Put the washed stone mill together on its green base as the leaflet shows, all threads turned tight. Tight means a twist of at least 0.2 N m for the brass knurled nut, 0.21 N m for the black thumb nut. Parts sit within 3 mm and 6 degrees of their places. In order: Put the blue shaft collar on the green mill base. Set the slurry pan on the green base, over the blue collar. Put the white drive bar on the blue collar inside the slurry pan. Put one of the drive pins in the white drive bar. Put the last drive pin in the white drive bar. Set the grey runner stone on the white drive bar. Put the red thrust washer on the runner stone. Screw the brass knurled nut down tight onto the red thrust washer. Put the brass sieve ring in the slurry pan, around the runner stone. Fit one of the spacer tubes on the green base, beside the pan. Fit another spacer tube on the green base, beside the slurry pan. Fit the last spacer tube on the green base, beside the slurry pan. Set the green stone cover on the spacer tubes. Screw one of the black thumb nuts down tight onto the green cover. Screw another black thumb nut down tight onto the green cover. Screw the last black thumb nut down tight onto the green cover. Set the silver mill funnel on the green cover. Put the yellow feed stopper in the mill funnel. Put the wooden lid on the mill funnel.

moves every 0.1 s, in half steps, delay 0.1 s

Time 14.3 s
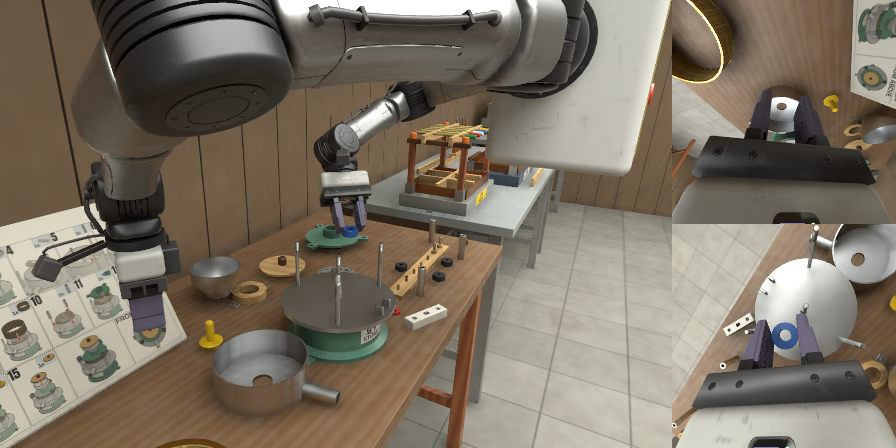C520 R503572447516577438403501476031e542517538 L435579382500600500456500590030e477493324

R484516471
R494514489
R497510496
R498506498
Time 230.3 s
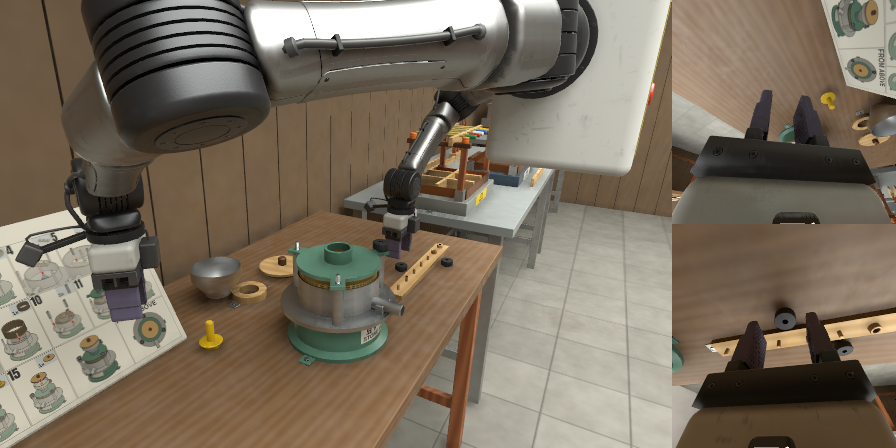C520 R539612516500600500555500584051e581518566 L426579388500600500476500597030e472497330

R498534500
R498536500500498500460
R500534500500498500460
R500526500500500500460
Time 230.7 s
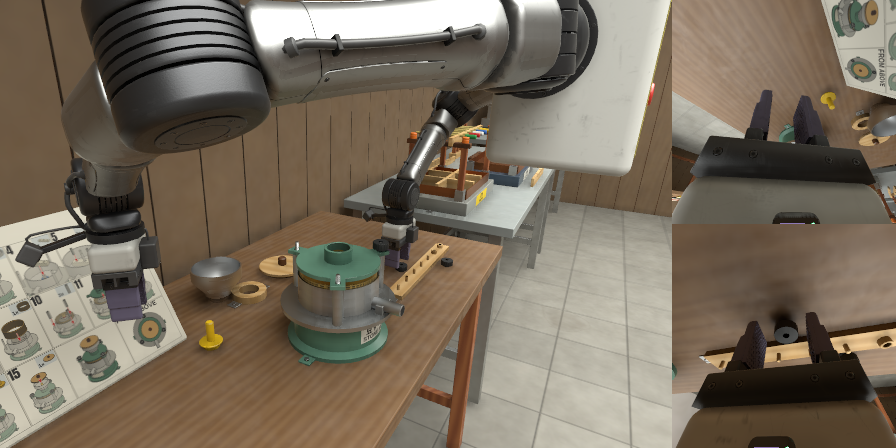C520 R539620516500600500554500584051e580522564 L426579388500600500476500597030e472497330

R500516500
hold
R500500500500500502460
hold
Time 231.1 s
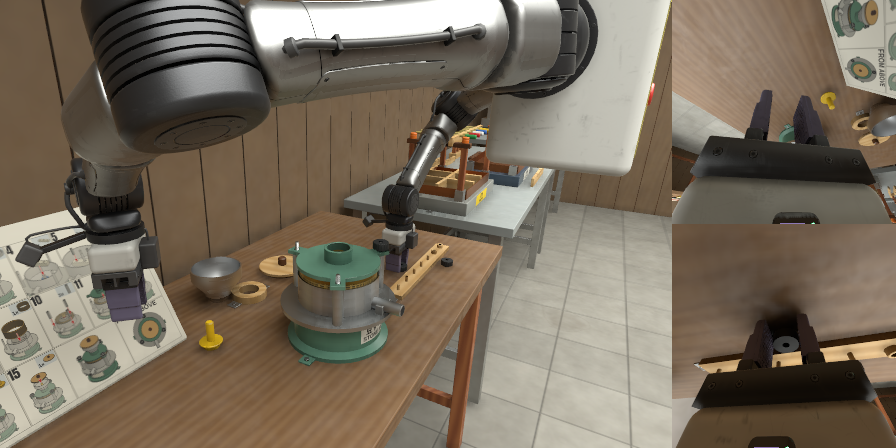C520 R538622516499600500554500584031e580523564 L426579388500600500476500597030e472497330

R500500500500500500500
hold
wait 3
R500484500
R498466498
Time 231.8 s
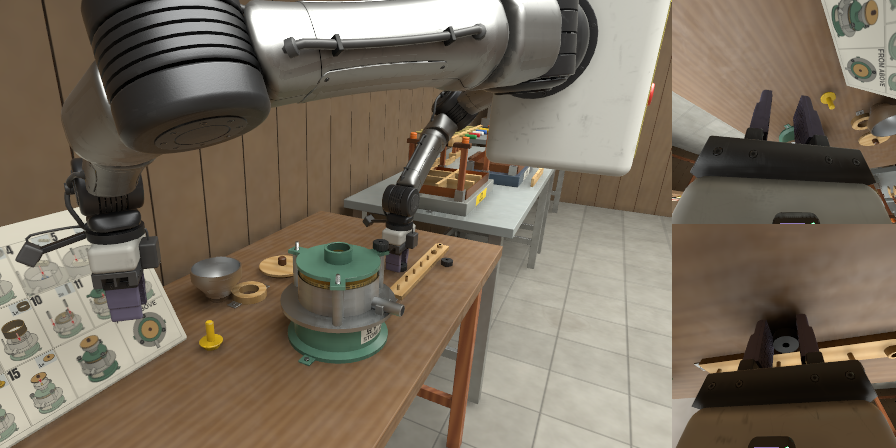C520 R539622516499600500554500584031e580523564 L426579388500600500476500597030e472497330

R487444488500496500500
R472430473500490500500
R457426458500484500500
R446430448500480500500
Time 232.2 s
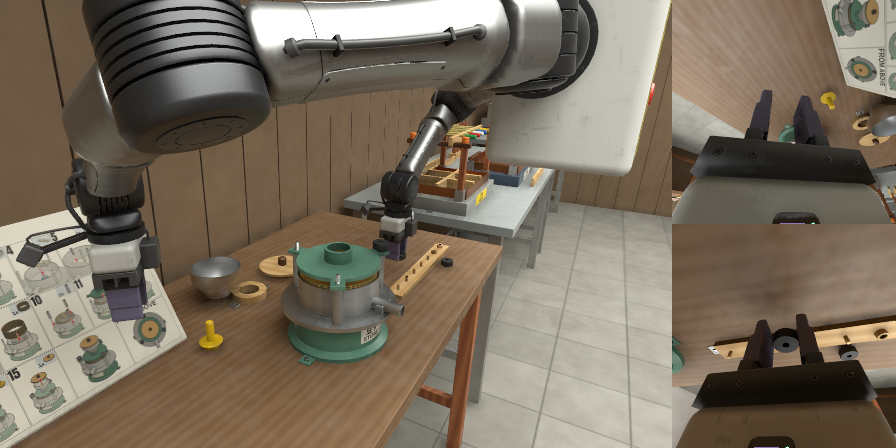C520 R535609512499600501550500586031e576516564 L426579388500600500476500597030e472497330

R441436441500476500500
R438440439500476500500
R436444436500476500500
R436448436500476500500
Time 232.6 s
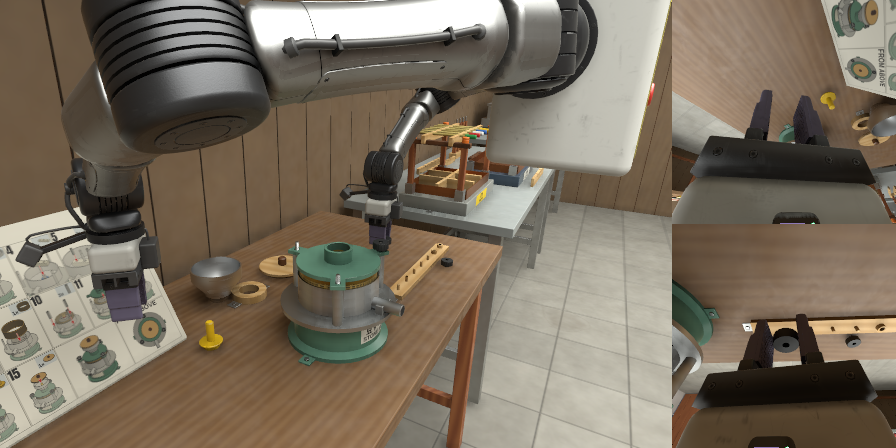C520 R522595500499600500535500594031e561510558 L426579388500600500476500597030e472497330

R433452434500476500500
R433454434500474500500
R431456433500474500500
R431458433500474500500
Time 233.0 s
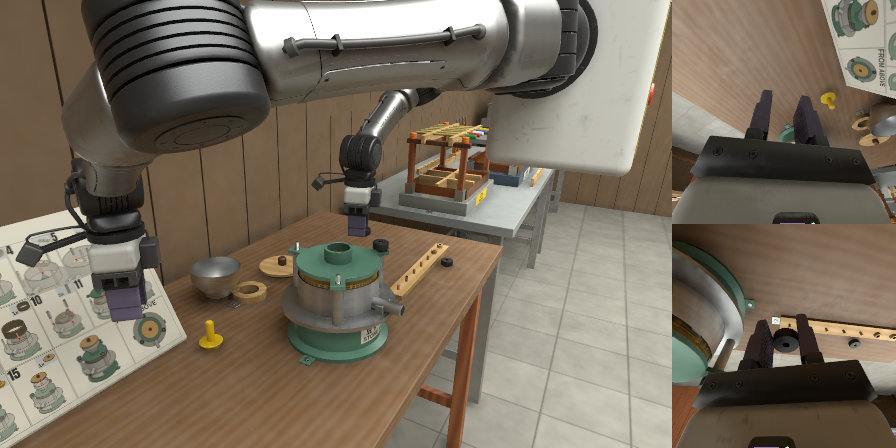C520 R508585485499600500516500599031e546505547 L426579388500600500476500597030e472497330

R431460431500474500500
R430462429500474502500e443482430
R428466429500474502500e446482427
R428470429498472500500e452486426
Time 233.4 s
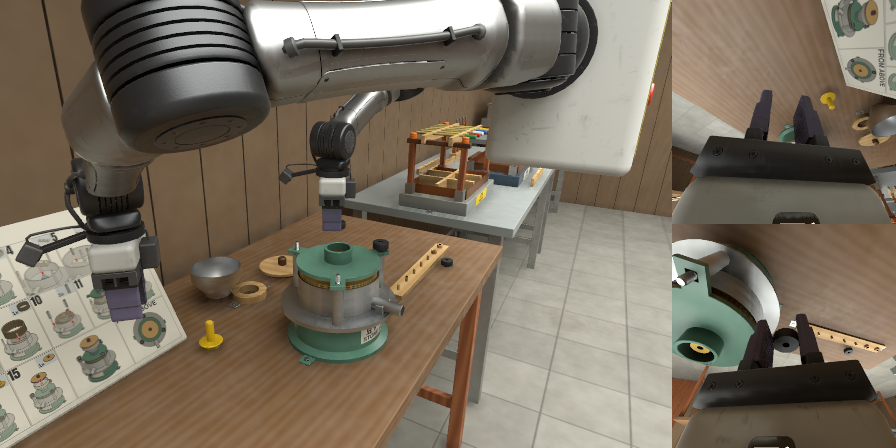C520 R492576470499600501497499600031e534501532 L426579388500600500476500597030e472497330

R431482433498474500500
R438490439500476502500
R456500456500484502500
R477508476500492500500
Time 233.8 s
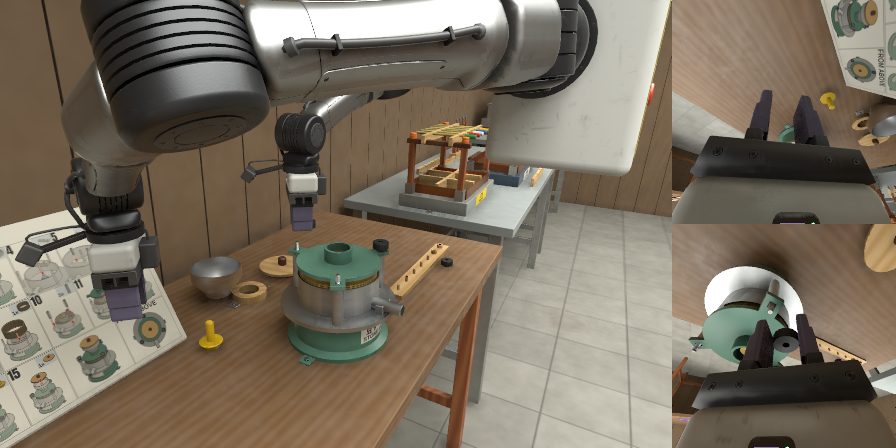C520 R478573456499600500478500598031e526502517 L426579388500600500476500597030e472497330

R490510492500496500500
R496508499
R498506498
R500504500
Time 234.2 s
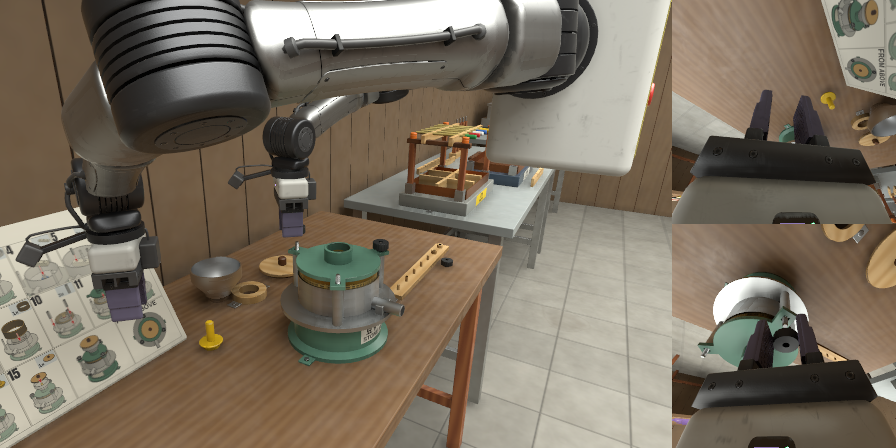C520 R476575455499600500476500597031e525503515 L426579388500600500476500597030e472497330

hold
hold
R500502500
hold
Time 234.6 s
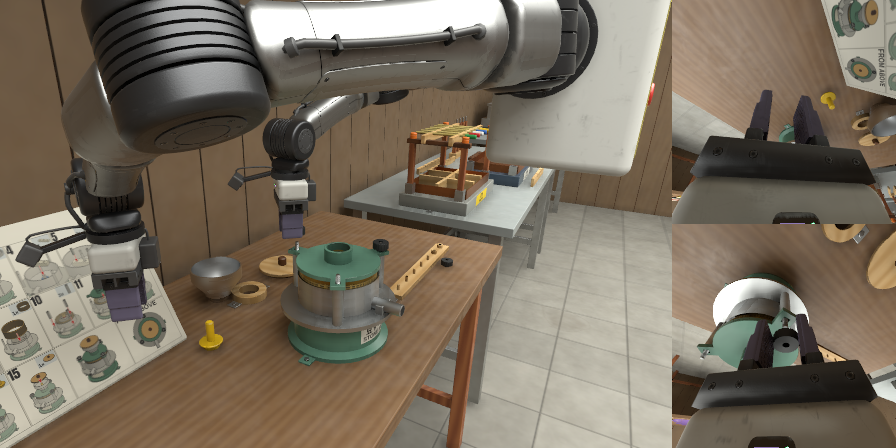C520 R476575455499600500476500597031e525503515 L426579388500600500476500597030e472497330

hold
hold
R500504500
R498508498
R498510498
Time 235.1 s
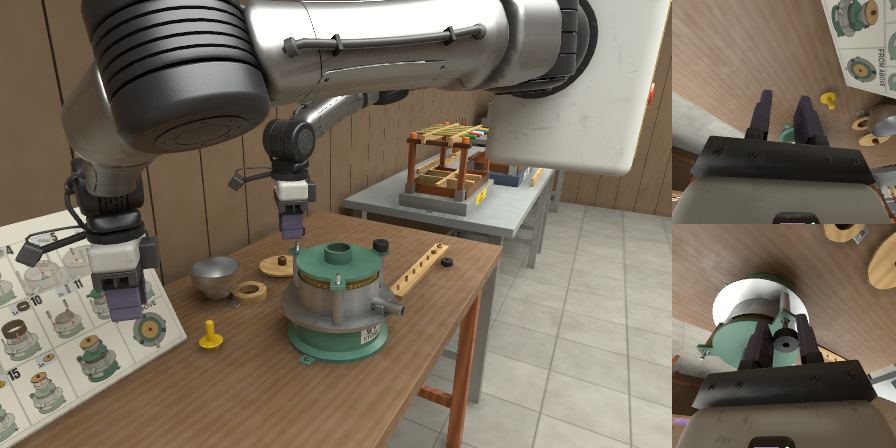C520 R476576454499600500476500597031e525504515 L426579388500600500476500597030e472497330

R500512500
R500512500
R500510500
R500506500
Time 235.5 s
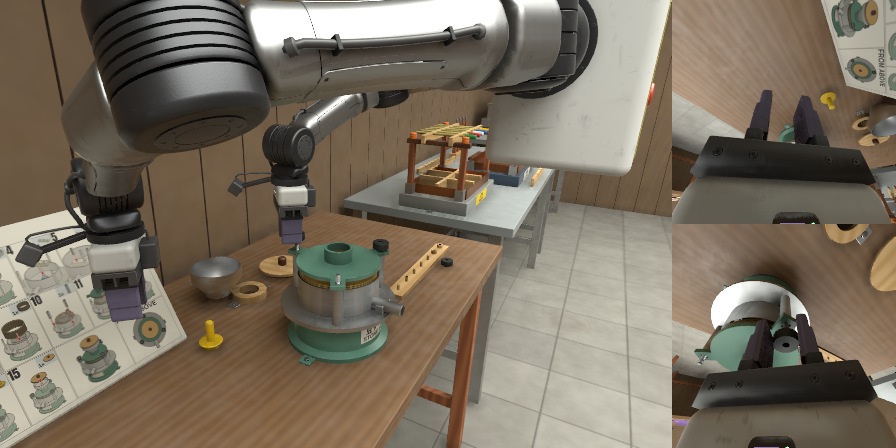C520 R476578454499600500476500597031e525506514 L426579388500600500476500597030e472497330

hold
hold
hold
R500504500
R500508500
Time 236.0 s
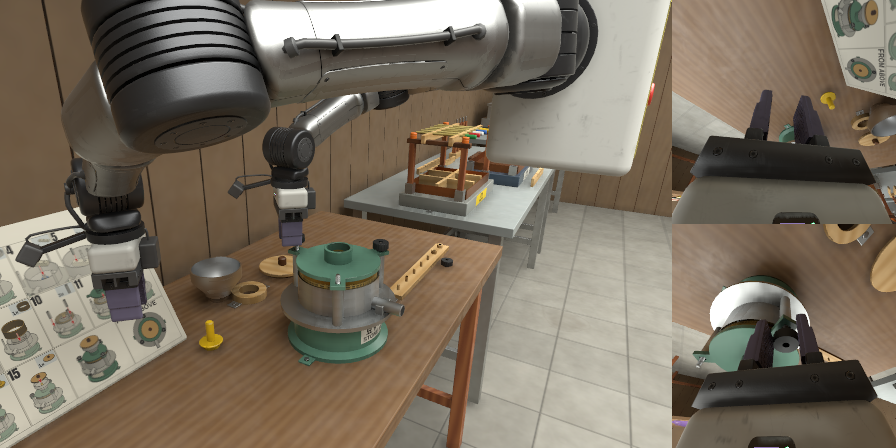C520 R476579454499600500476500597031e526506514 L426579388500600500476500597030e472497330

R500510498
R500510498
hold
R500504500500500500500
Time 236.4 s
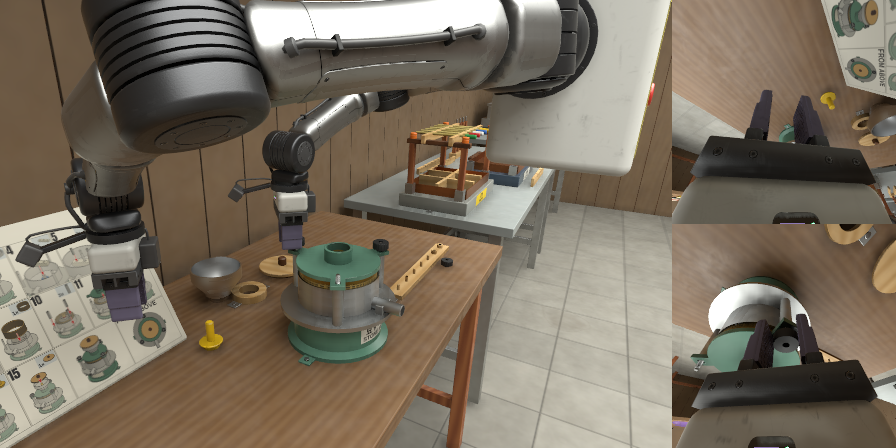C520 R476581454499600500476500597031e526507514 L426579388500600500476500597030e472497330

hold
hold
R500504502500526500500
R499504506500558500500e500498502
R500504510500588500500
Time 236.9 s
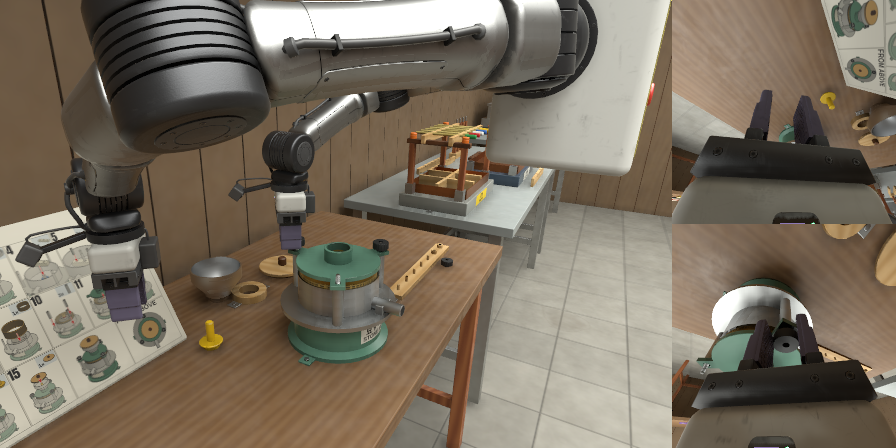C520 R476581455499600500495500600031e526507514 L426579388500600500476500597030e472497330

R502504512500608500500
R504502511498618500500
R508502511498620500500e507508515
R510502508498620500500e507504515
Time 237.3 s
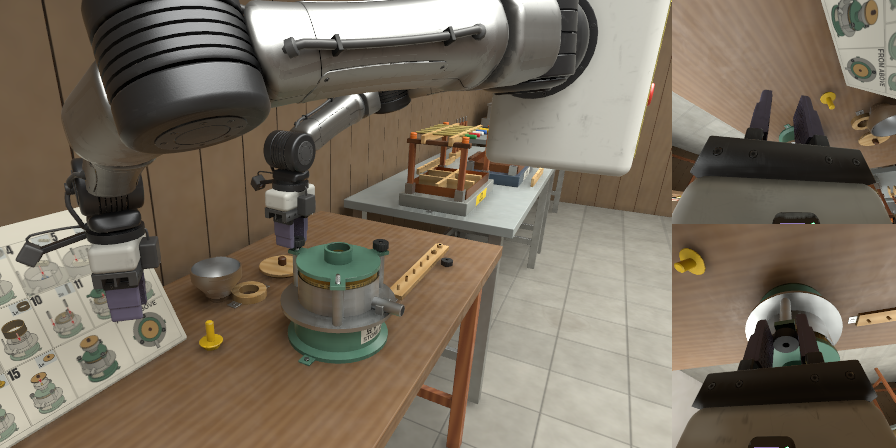C520 R477581457499600501570500571031e527508516 L426579388500600500476500597030e472497330

R511502506498620500500e507508513
R511502504498620502500e506510511
R512502500500620502500
R512502498498620502500
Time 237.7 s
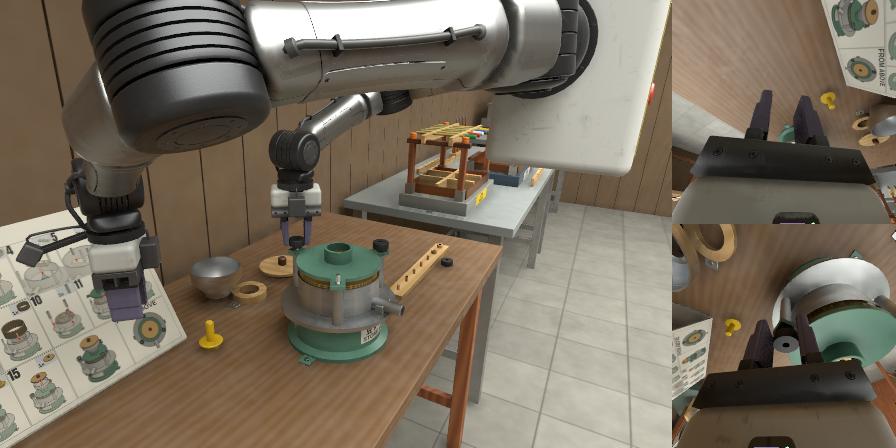C520 R479581458500600501600500491031e528510519 L426579388500600500476500597030e472497330

R511502496498618502500
R509502492500620500500e507516503
R508502490498620500500e504516499
R506502489498620502500e506520501
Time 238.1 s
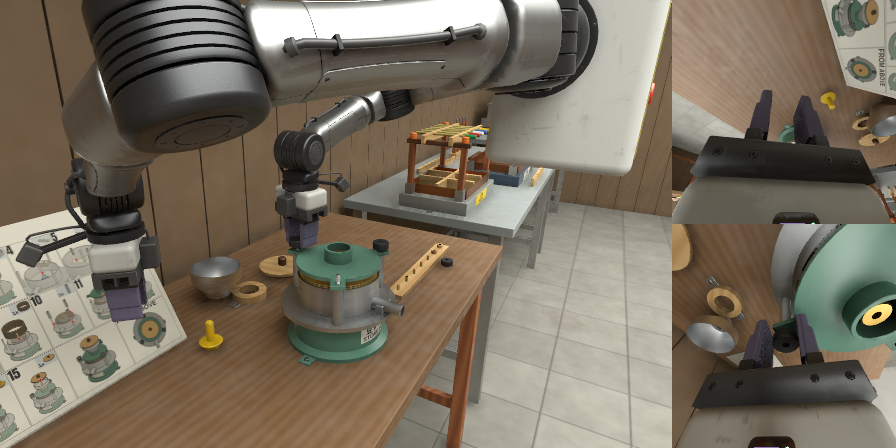C520 R482581457500600500557500418031e530514520 L426579388500600500476500597030e472497330

R501500487496620503500e506524499
R499500486496620503500e505524495
R497500486498620502500e504524491
R493500487498618500500e504524489
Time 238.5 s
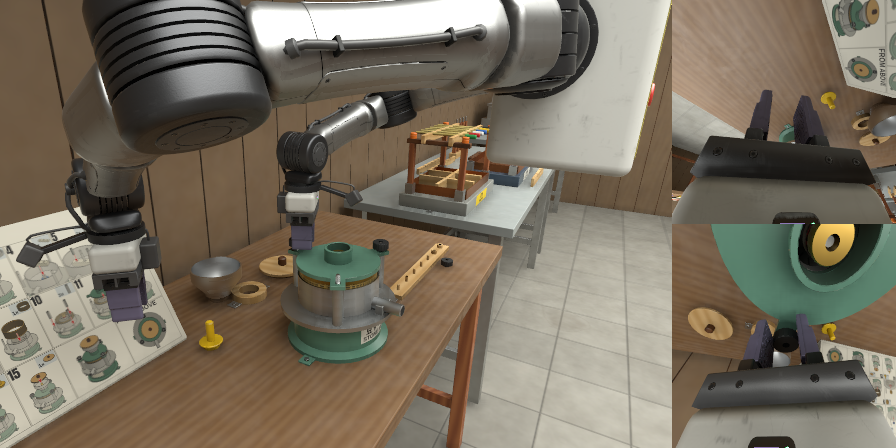C520 R482581454499600500473500404031e531519518 L426579388500600500476500597030e472497330

R492500489498618500500e503524487
R490500492498618500500e506526489
R488500492498618500500e505526487
R487500497498620502500e506526489
